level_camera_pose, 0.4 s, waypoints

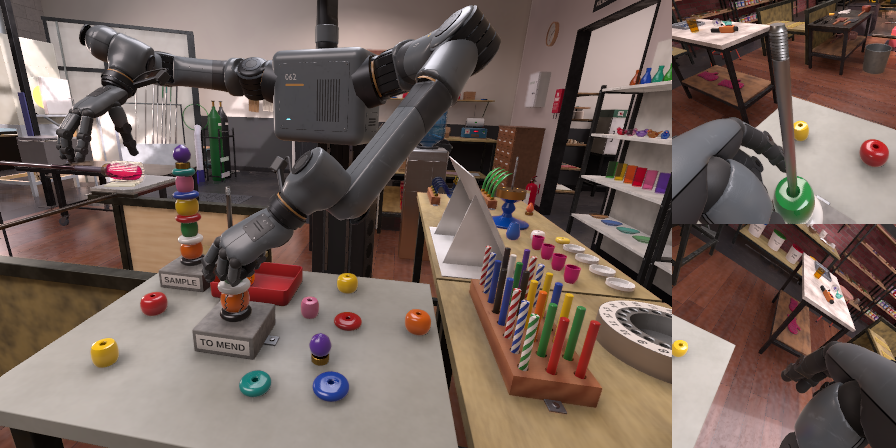R -472 93 729, 0 100 0, -43 0 -90, 96, tips 17 -13 122, 29 106 123, 6 107 125, -18 107 121. L -165 264 541, -29 87 40, 72 -8 69, 42, tips 17 -7 124, 27 -86 125, 6 -44 75, -13 -41 67. Camera 401, 1 31 95, 100 -3 0
R382523432500600500457500410096t500500500i500500500m500500500r500500500 L459566385471587540572492569042t500500500i500500500m500500500r500500500

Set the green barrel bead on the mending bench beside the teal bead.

L459566385471587540572492569036t500497500i500505500
